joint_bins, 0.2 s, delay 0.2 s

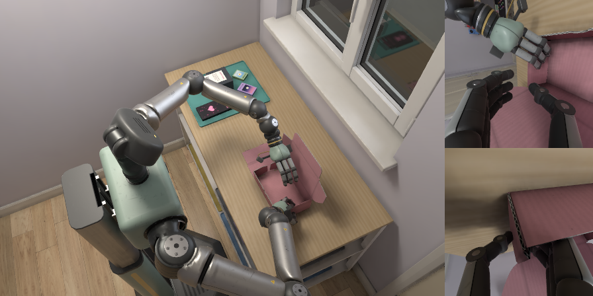R joints 76 46 -107 117 -33 -45 44, 547 -111 803, 58 24 -78, -13 97 20, 16, tips 0 -18 143, 23 20 147, 0 16 146, -23 12 145. L joints 78 37 -92 91 -35 25 53, 571 -34 926, -2 -83 -55, 11 55 -83, 27, tips 0 27 146, 23 -17 147, 0 -18 147, -23 -18 147. Torso joints 703. Base. Camera 140 -598 2202, 16 53 -83, 92 -39 -7

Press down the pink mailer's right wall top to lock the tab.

128 128 128 128 128 128 128 2 128 128 128 128 128 128 128 128 128 128 128 128 123 104 129 108 130 123 128 36 128 125 128 128 128 128 128 128 128 128 128 128 128 128 128 128
